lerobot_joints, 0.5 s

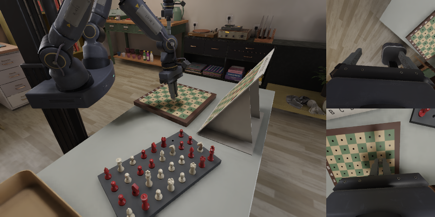R joints -15 45 -13 97 -30 37 65, 522 -186 91, 14 -11 -98, -60 -80 0, 11. L joints 1 24 -3 79 -19 76 0, 504 309 289, 0 0 -100, 0 -100 0, 110. Torso joints 507. Base. Camera 492 -877 468, -3 84 -55, 100 2 -2
{"right_j1.pos": -15.1, "right_j2.pos": 44.8, "right_j3.pos": -13.4, "right_j4.pos": 97.1, "right_j5.pos": -29.8, "right_j6.pos": 36.8, "right_j7.pos": 65.0, "right_grip.pos": 10, "left_j1.pos": 1.4, "left_j2.pos": 24.2, "left_j3.pos": -3.0, "left_j4.pos": 78.7, "left_j5.pos": -19.3, "left_j6.pos": 76.4, "left_j7.pos": 0.4, "left_grip.pos": 100, "t1.pos": 506.9, "forward.pos": 0.0, "left.pos": 0.0, "turn_left.pos": 0.0}

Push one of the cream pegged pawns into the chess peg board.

{"right_j1.pos": -27.2, "right_j2.pos": 53.1, "right_j3.pos": -10.8, "right_j4.pos": 88.8, "right_j5.pos": -27.6, "right_j6.pos": 43.3, "right_j7.pos": 76.7, "right_grip.pos": 0, "left_j1.pos": 1.4, "left_j2.pos": 24.2, "left_j3.pos": -3.0, "left_j4.pos": 78.7, "left_j5.pos": -19.3, "left_j6.pos": 76.4, "left_j7.pos": 0.3, "left_grip.pos": 100, "t1.pos": 506.8, "forward.pos": 0.1, "left.pos": 0.0, "turn_left.pos": 0.0}
